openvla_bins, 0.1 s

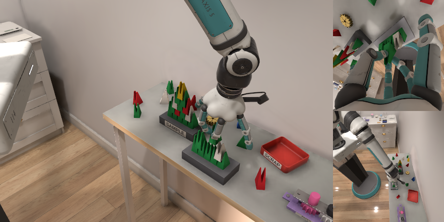R 134 52 795, -9 67 74, -74 45 -50, 13, tips 0 -15 147, 94 -30 143, 9 12 147, -8 11 147, -94 -31 143. Base. Camera 652, -2 -82 -58

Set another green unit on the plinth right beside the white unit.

128 133 132 128 128 128 1 128 128 128 128 128 128 128 128 128 128 128 128 128 128 128 128 128 128
